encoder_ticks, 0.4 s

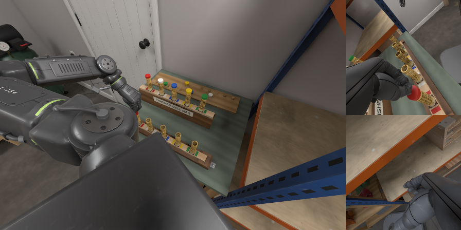R joints 111 126 -132 125 -76 57 -141, 263 -328 106, -14 87 -48, 76 -21 -61, 81, tips 13 -10 103, 18 89 104, 3 90 105, -11 90 102, -24 88 86. L joints 78 131 -100 118 128 -65 -92, 181 463 142, -1 0 -100, -46 89 0, 0, tips 13 -38 104, 20 -44 105, 5 -41 105, -9 -36 47, -18 -35 43. Torso joints 792. Base. Head 53 53. Camera 95 62 594, 36 49 -80, 80 -60 0
3306,3485,551,3474,1187,2691,449,81,13,-10,103,18,89,104,3,90,105,-11,90,102,-24,88,86,2932,3544,907,3390,3503,1303,997,0,13,-38,104,20,-44,105,5,-41,105,-9,-36,47,-18,-35,43,792,0,0,2048,2656,2648

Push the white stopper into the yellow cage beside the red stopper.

3307,3484,548,3473,1186,2689,449,81,13,-10,103,18,89,104,3,90,105,-11,90,102,-24,88,86,2912,3504,1032,3399,3528,1283,1126,34,13,-16,104,20,-64,105,5,-64,105,-9,-35,52,-17,-33,50,792,0,0,2048,2656,2648
